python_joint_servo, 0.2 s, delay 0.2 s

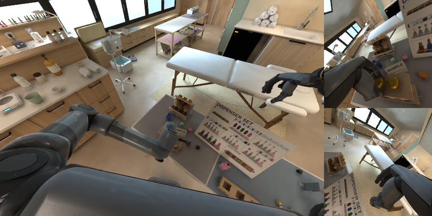R joints 56 117 -60 127 89 -43 32, 522 -388 1317, 0 0 -100, 100 9 0, 40, tips 16 19 124, 26 75 124, 6 75 125, -13 40 67. L joints 48 39 -97 121 6 -86 111, 406 4 1025, 1 -1 -100, -100 -6 -1, 33, tips 17 -22 124, 26 -71 125, 6 -72 125, -13 -40 67. Torso joints 902. Base. Camera 123 13 1649, 60 10 -79, 17 -99 0
right.servo_j([0.985, 2.035, -1.045, 2.224, 1.548, -0.742, 0.555])
right.gripper.move(0.040)
right.move_thumb(0.016, 0.019, 0.124)
right.move_index(0.026, 0.075, 0.124)
right.move_middle(0.006, 0.075, 0.125)
right.move_ring(-0.013, 0.040, 0.067)
left.servo_j([0.838, 0.685, -1.685, 2.103, 0.100, -1.500, 1.933])
left.gripper.move(0.033)
left.move_thumb(0.017, -0.022, 0.124)
left.move_index(0.026, -0.071, 0.125)
left.move_middle(0.006, -0.072, 0.125)
left.move_ring(-0.013, -0.040, 0.067)
torso.move(0.902)
base.move(0.000, 0.000, 0.000)

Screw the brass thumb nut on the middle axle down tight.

right.move_index(0.027, 0.076, 0.124)
right.move_middle(0.006, 0.075, 0.124)
left.servo_j([0.842, 0.686, -1.685, 2.100, 0.102, -1.491, 1.925])
left.gripper.move(0.022)
left.move_thumb(0.017, -0.030, 0.124)
left.move_index(0.025, -0.063, 0.125)
left.move_middle(0.006, -0.064, 0.125)
left.move_ring(-0.013, -0.040, 0.066)
